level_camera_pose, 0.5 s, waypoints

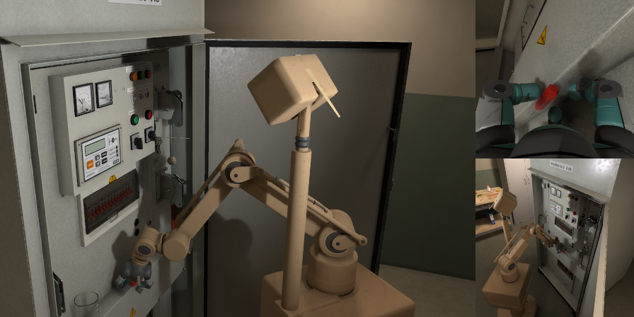R -351 906 1365, -35 88 31, -90 -41 16, 43, tips 0 -32 109, 28 16 109, -28 16 109. Camera 920, 1 31 95, 100 -3 0
R412726591465588531410459516043t500500500i500500500m500500500

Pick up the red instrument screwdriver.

R412727591465589529410459515035t500505500i496498500m504498500
